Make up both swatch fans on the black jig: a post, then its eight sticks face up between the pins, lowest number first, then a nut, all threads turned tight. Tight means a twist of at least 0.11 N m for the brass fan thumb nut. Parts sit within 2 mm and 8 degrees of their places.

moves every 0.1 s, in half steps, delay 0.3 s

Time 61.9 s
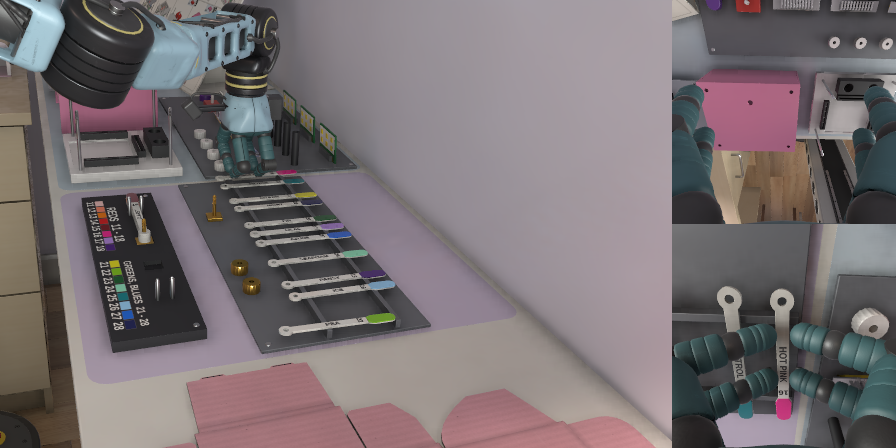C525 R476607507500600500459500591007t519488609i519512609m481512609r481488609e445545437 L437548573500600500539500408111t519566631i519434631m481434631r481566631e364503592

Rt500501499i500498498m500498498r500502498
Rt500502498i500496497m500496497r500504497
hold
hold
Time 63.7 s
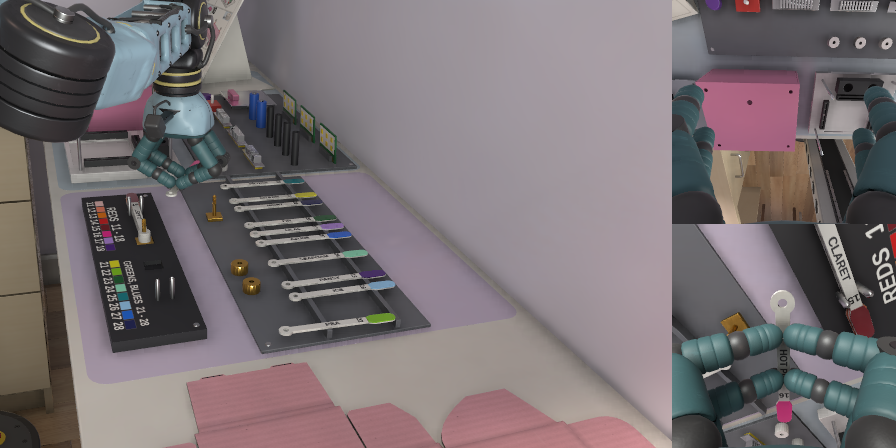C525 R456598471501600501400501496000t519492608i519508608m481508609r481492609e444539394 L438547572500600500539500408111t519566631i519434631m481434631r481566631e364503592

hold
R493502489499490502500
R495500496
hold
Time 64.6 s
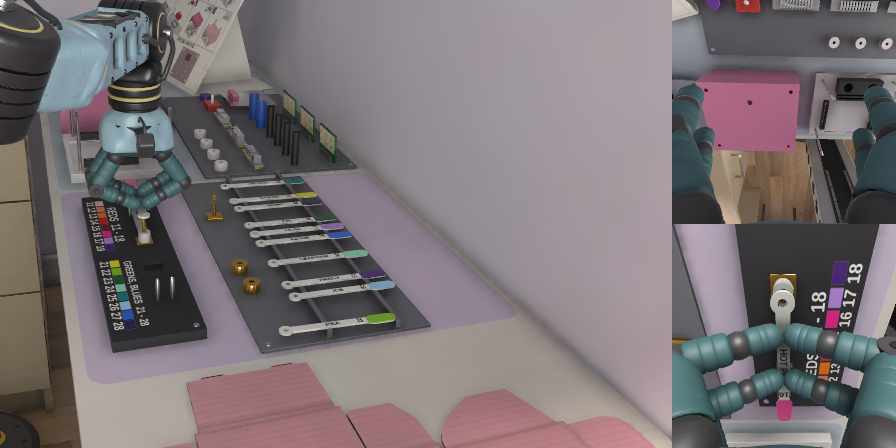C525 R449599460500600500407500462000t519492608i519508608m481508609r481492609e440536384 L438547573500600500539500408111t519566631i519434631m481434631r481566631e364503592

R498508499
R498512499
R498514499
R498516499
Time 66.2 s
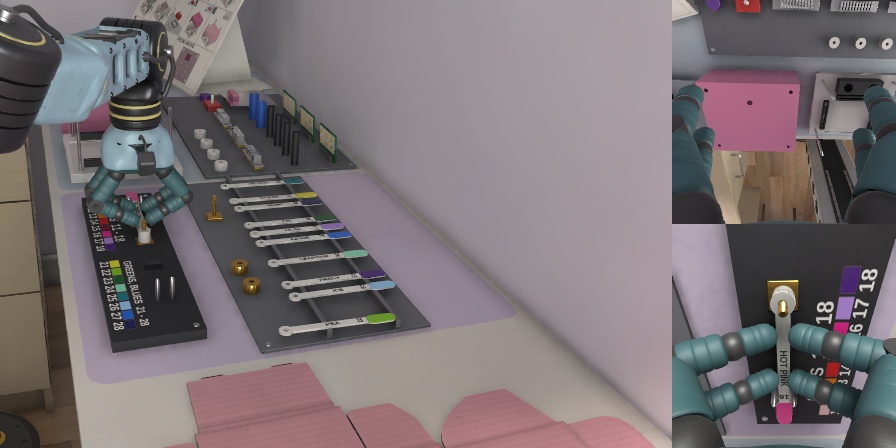C525 R449604460500600500407500462007t519488608i519511609m481511609r481488609e440538385 L438548573500600500539500408111t519566631i519434631m481434631r481566631e364503592

R533468500500534500500t500500501
R564462502500564500500
R593466505501594498500
R619476507500622500500e522496533
R636486508501638498500
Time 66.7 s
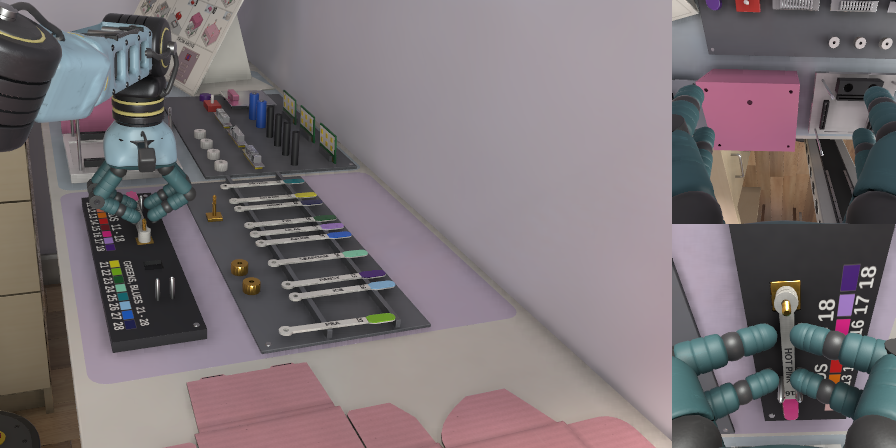C525 R452602460500600500404500472008t519488609i519512609m481512609r481488609e440537385 L438547573500600500539500408111t519566631i519434631m481434631r481566631e364503592

R645492507501646498500
R640500506501644498500
R626512505500630497500
R604526503500610497500
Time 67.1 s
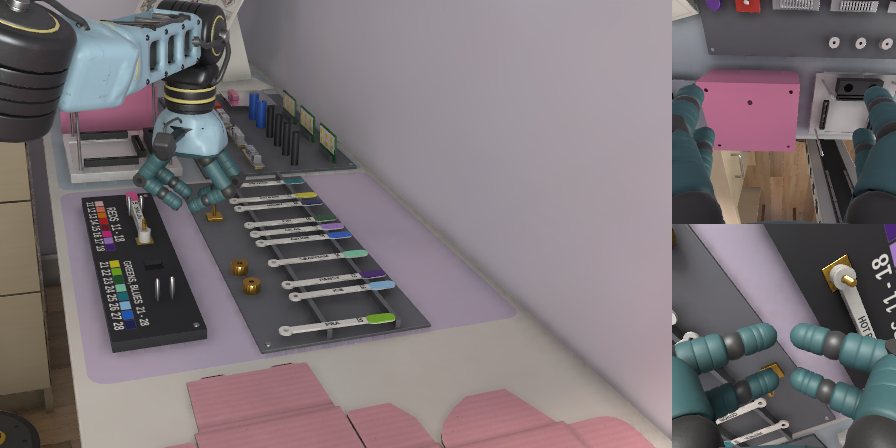C525 R471598462499600500406499535008t519488609i519512609m481512609r481488609e444537391 L438548573500600500539500408111t519566631i519434631m481434631r481566631e364503592

R572534503500576497500
R542536502500546497500
R518526499
hold
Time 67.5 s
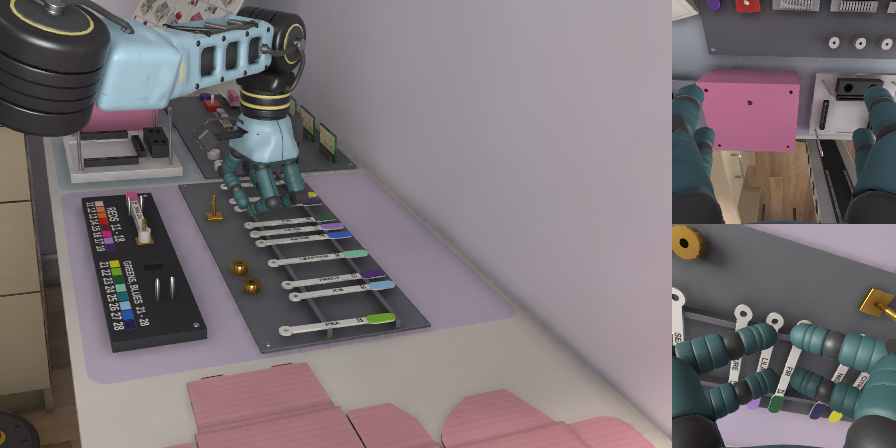C525 R490600463499600500450500587008t519488609i519512609m481512609r481488609e447540401 L438547573500600500539500408111t519566631i519434631m481434631r481566631e364503592

hold
hold
hold
R498506499
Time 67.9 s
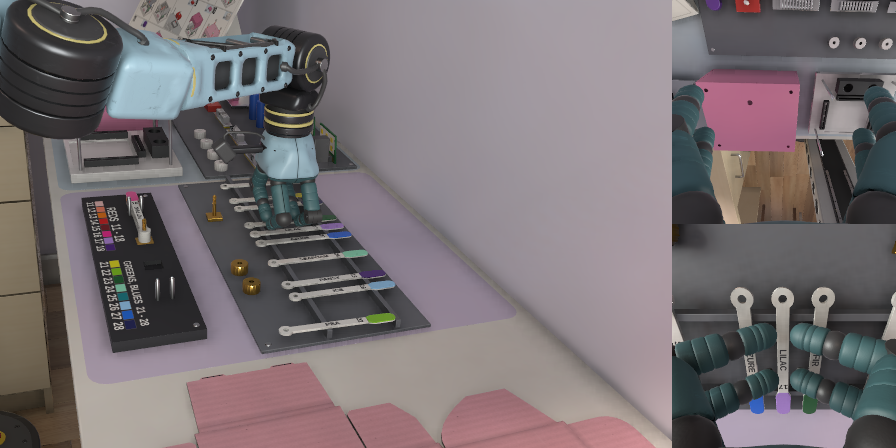C525 R494604463500600500462500593008t519488609i519512609m481512609r481488609e447541403 L438547573500600500539500408111t519566631i519434631m481434631r481566631e364503592

R498514499
R498516499
R498514499t500505500i500495501m500495500r500505501
hold
Rt500505500i500495500m500495500r500505500
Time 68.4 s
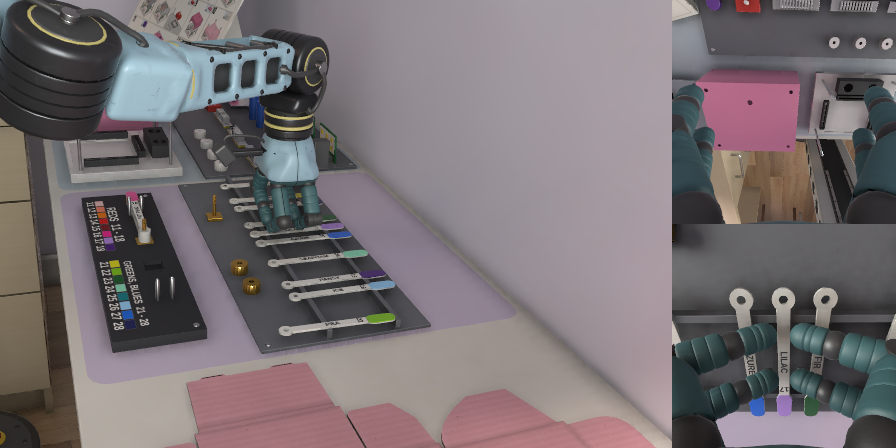C525 R494606463500600500462500593008t519488609i519512609m481512609r481488609e447542403 L438547573500600500539500408111t519566631i519434631m481434631r481566631e364503592

Rt500501500i500499500m500499500r500501500
Rt500501498i500498498m500498498r500502498
Rt500503497i500496496m500496496r500504496
Rm500496497r500504497
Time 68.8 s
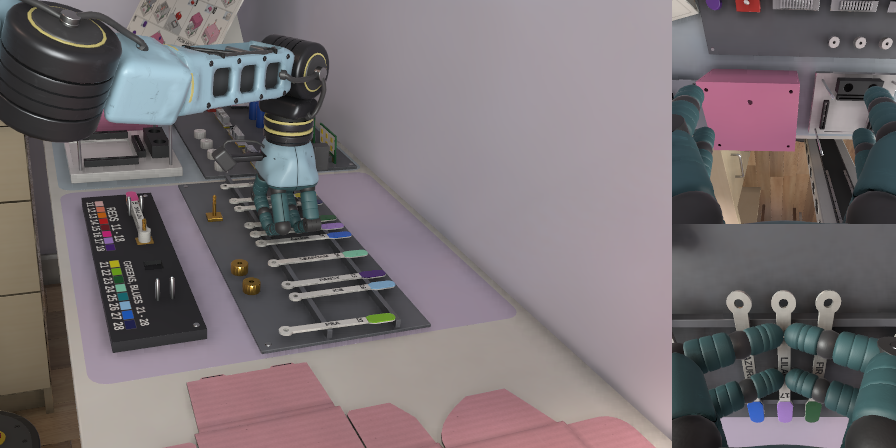C525 R494607463500600500462500593000t519492609i519508609m481508609r481492609e447542403 L437547573500600500539500408111t519566631i519434631m481434631r481566631e364503592

hold
R498502499t500502499
R493490499500496500500
R484476498500486500500
R460458496500460500500
R433448495500434500500e495472455
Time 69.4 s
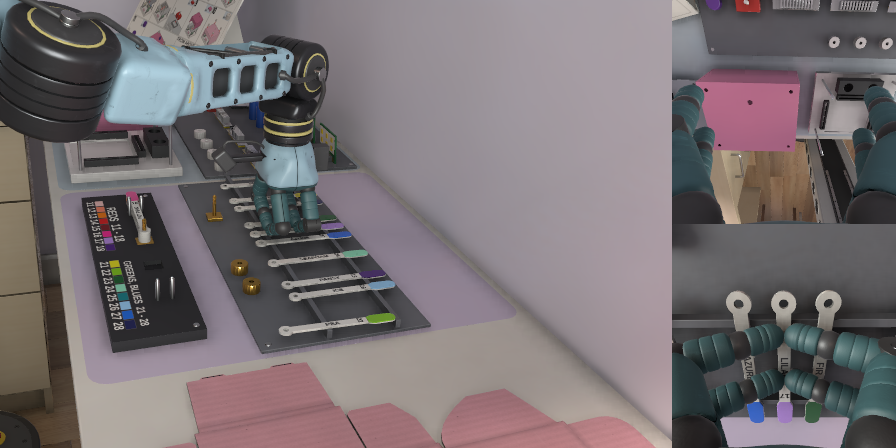C525 R494607463500600500462500593000t519492608i519508608m481508608r481492609e447542403 L438548573500600500539500408111t519566631i519434631m481434631r481566631e364503592

R400454495500402500500e488474444
R377468495499380502500
R361484492499364502500
R354492492498356503500
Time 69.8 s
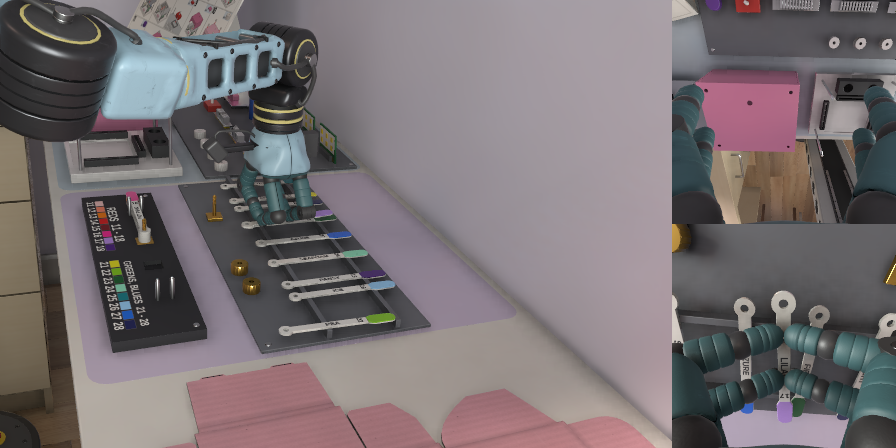C525 R488601463501600500443500582000t519492609i519508608m481508608r481492609e446539397 L438547573500600500539500408111t519566631i519434631m481434631r481566631e364503592

R357498491498358503500
R368502493498370503500
R394504493500394503500
R420506495500422503500
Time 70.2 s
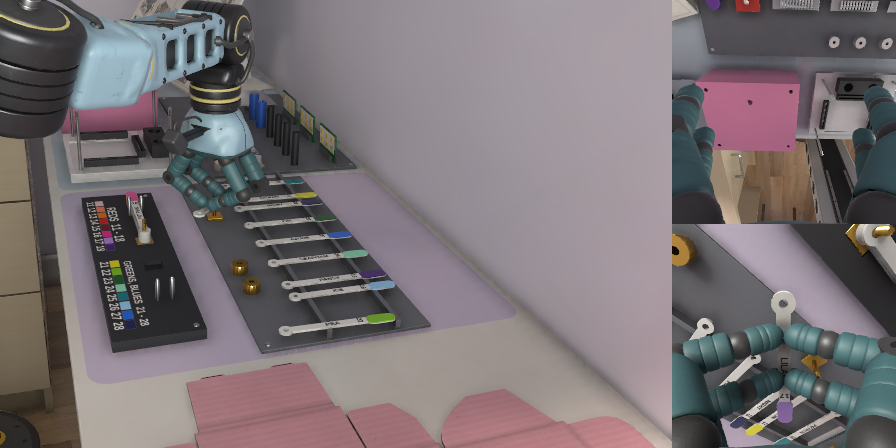C525 R464598461501600500401501515000t519492609i519508608m481508608r481492609e442537388 L438547573499600500539500408111t519566631i519434631m481434631r481566631e364503592

R450504496500452503500
hold
R488502499
hold
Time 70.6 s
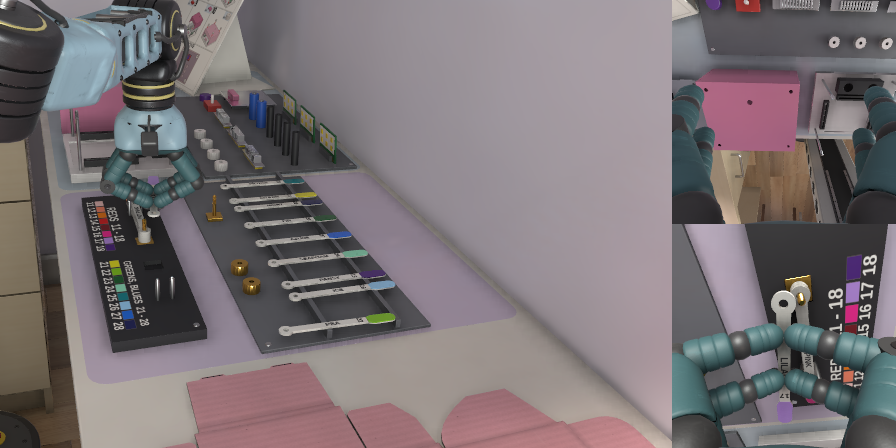C525 R451599460501600500405501469000t519492609i519508608m481508608r481492609e440536384 L437547573500600500539500408111t519566631i519434631m481434631r481566631e364503592

hold
hold
hold
hold
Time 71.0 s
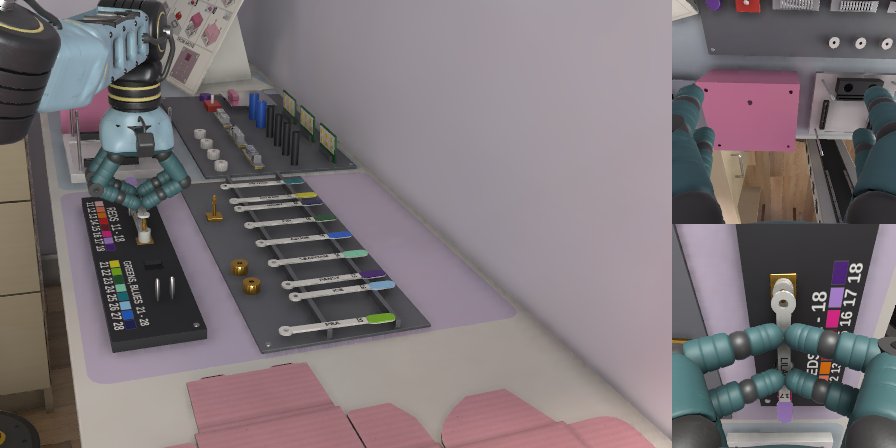C525 R449599460500600500407500463000t519492609i519508608m481508608r481492609e440536384 L438547573500600500539500408111t519566631i519434631m481434631r481566631e364503592

hold
R499500502
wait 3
R498500499500498500500
R498502496
Rt500503498i500496498
R500504497
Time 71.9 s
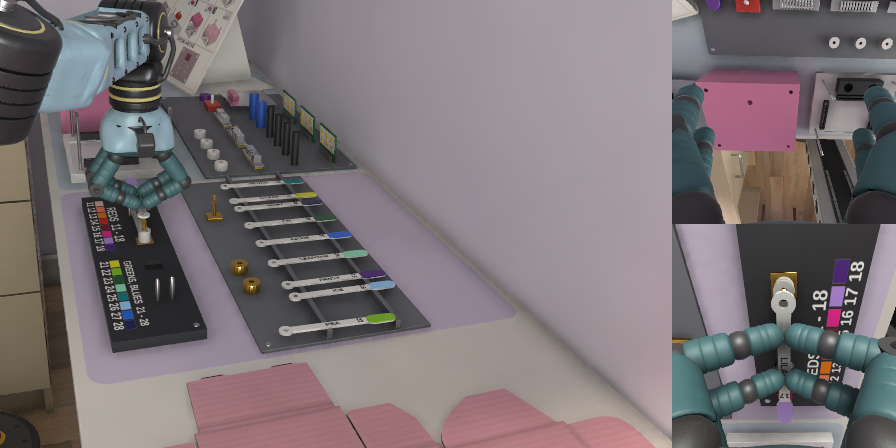C525 R449599460500600500407500463000t519492609i519508608m481508608r481492609e440537385 L438547573500600500539500408111t519566631i519434631m481434631r481566631e364503592

R498506499
R498512499
R498518499
R498522499t500502498i500497498m500497498r500503498
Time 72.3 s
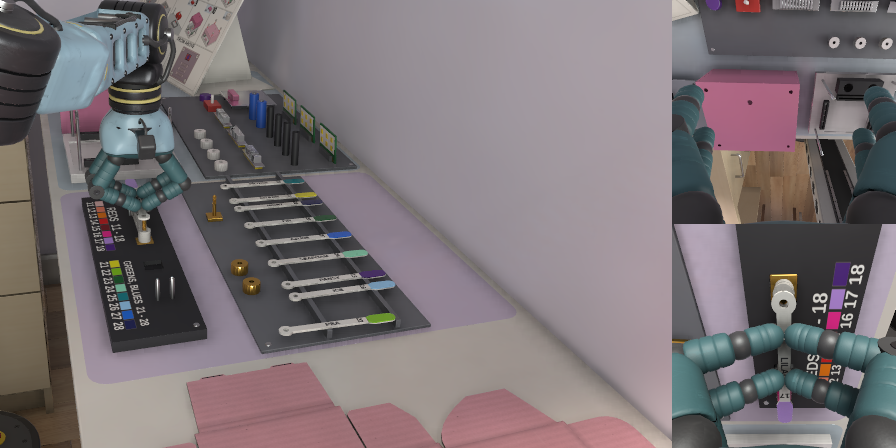C525 R449600460500600500407500462000t519492609i519508609m481508609r481492609e440537384 L438547573500600500539500408111t519566631i519434631m481434631r481566631e364503592

R498518499t500501499i500499499m500499499r500501499
R498512499t500499500i500501500m500501500r500499500
Rt500496500i500503500m500504500r500496500
Ri500504500
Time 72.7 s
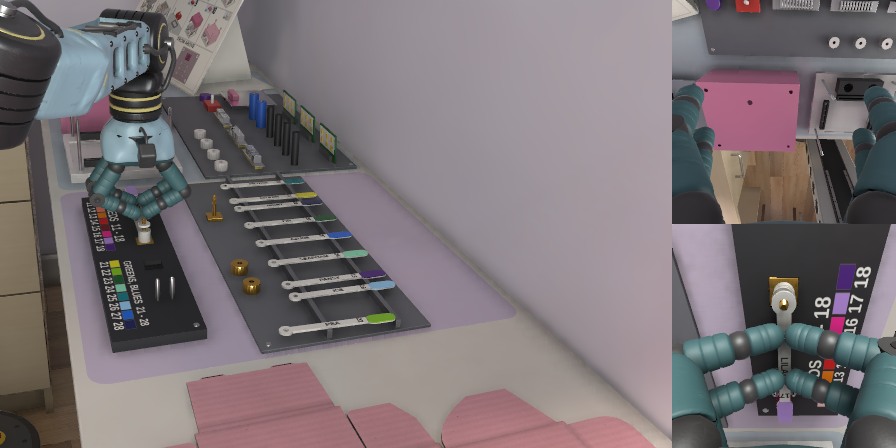C525 R449603460500600500407500462000t519492608i519508609m481508609r481492609e440538385 L438547573500600500539500408111t519566631i519434631m481434631r481566631e364503592

Ri500503500
hold
hold
R501484498500502500500
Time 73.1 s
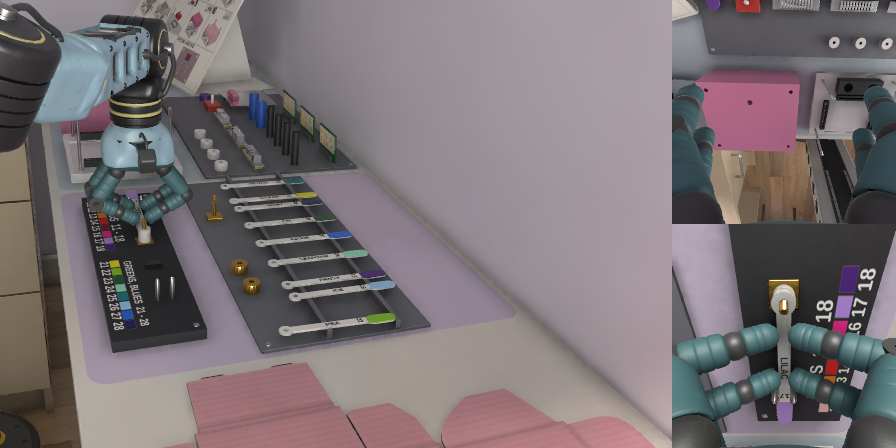C525 R449604460500600500407500462007t519488608i519512609m481512609r481489609e440538385 L438547573500600500539500408111t519566631i519434631m481434631r481566631e364503592

R507470495500508500500
R531464484500526500500
R560468469501548498500
R598480450500578500500
R628490435500602500500
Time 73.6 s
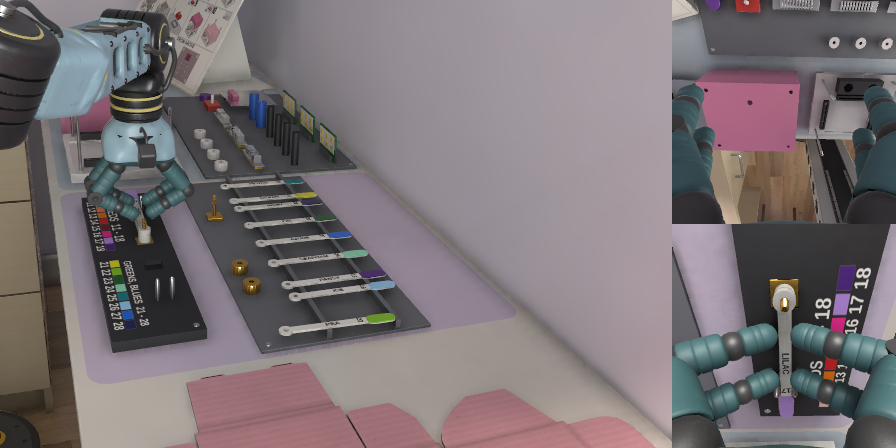C525 R451600459500600500406500466008t519488608i519512609m481512609r481489609e440537384 L438547573500600500539500408111t519566631i519434631m481434631r481566631e364503592

R652496424500622500500e501484493
R665496417498634499500
R669496415500638497500
R665500417500634497500
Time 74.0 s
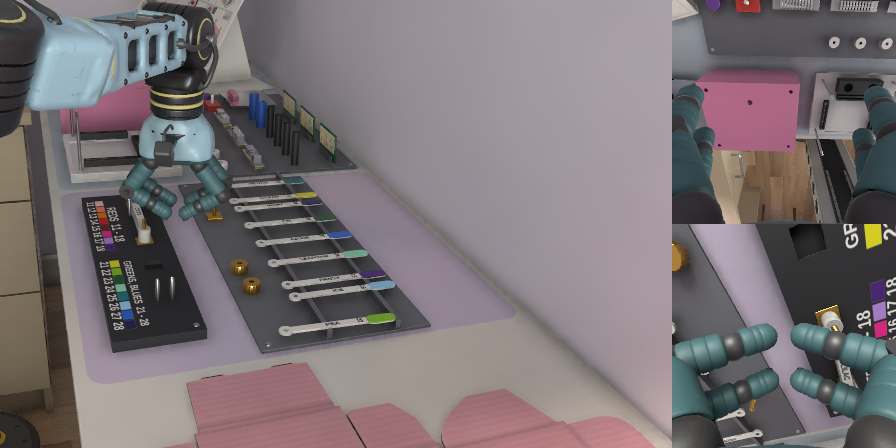C525 R468598451499600500401499514008t519488608i519512609m481512609r481489609e439534381 L438547573500600500539500408111t519566631i519434631m481434631r481566631e364503592

R646514424500620497500
R621526437500600497500
R583534456500570497500
R549534473498544496500
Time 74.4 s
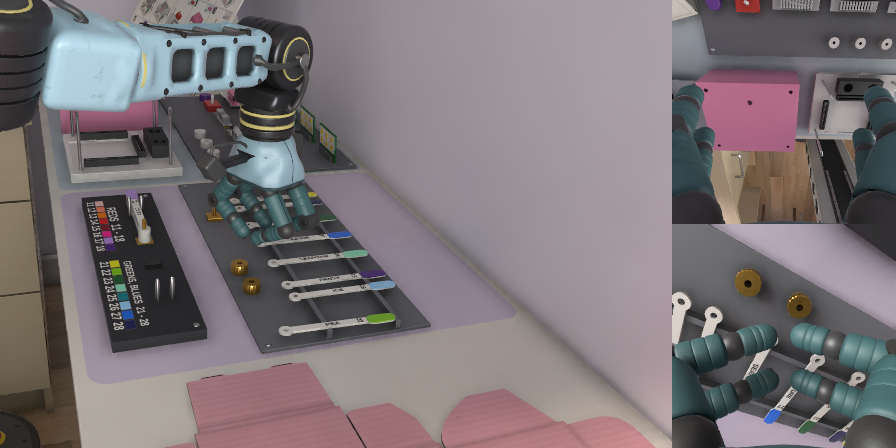C525 R497599437499600500440499580008t519488608i519512609m481512609r481488609e441534385 L438547572500600500539500408111t519566631i519434631m481434631r481566631e364503592

R524526486
hold
hold
hold
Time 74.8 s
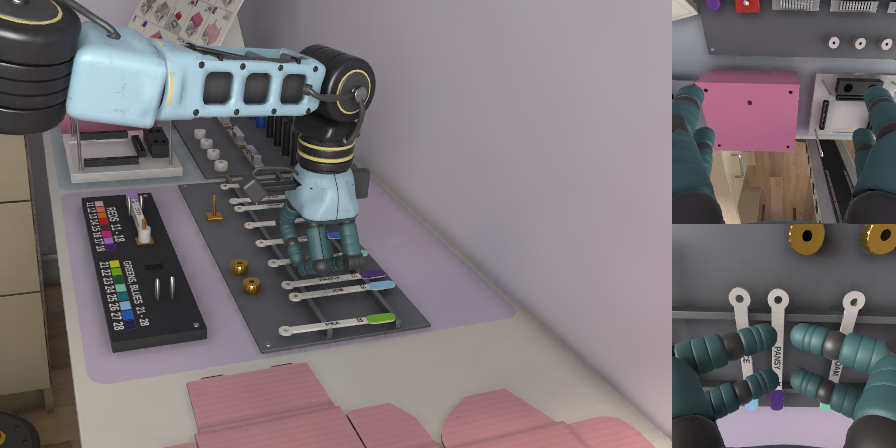C525 R506604433500600500461500592008t519488608i519512609m481512609r481488609e444536390 L438547572500600500539500408111t519566631i519434631m481434631r481566631e364503592

R497500500500500500500
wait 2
R497506500
R497512500
R497514500
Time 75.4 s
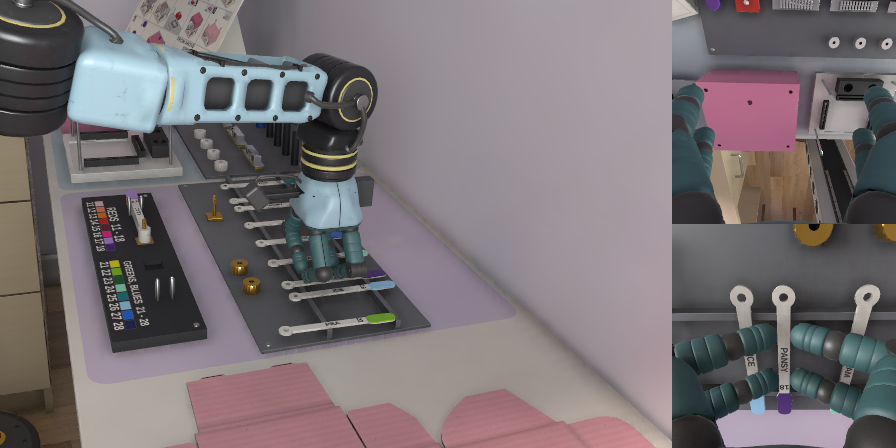C525 R506605433500600500463500593008t519488608i519512609m481512609r481488609e444536390 L438547572500600500539500408111t519566631i519434631m481434631r481566631e364503592

R497512500t500504500i500495500m500495500r500505500
R498508499
Rt500504500m500495500
Rt500502501i500501501m500501500r500499500
